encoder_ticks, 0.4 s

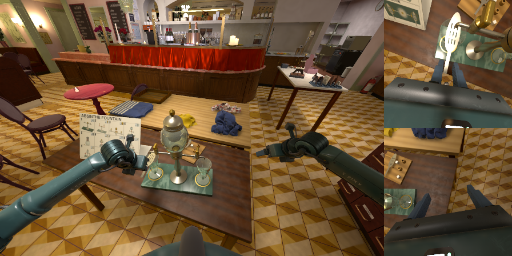R joints 29 61 -33 107 -130 64 28, 531 -349 997, 58 5 -81, 9 -100 0, 89. L joints 34 46 -44 114 -139 84 40, 482 221 957, 41 -5 -91, -13 -99 0, 22. Torso joints 496. Base. Head 0 36. Camera 117 0 1439, 81 0 -59, 0 -100 0
2380,2743,1672,3260,567,2778,2369,89,2436,2572,1543,3341,465,3000,2505,22,496,0,0,2048,2048,2458

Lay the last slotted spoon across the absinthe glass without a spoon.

2380,2743,1672,3261,566,2779,2370,89,2435,2584,1554,3340,478,3001,2506,25,496,0,0,2048,2048,2458
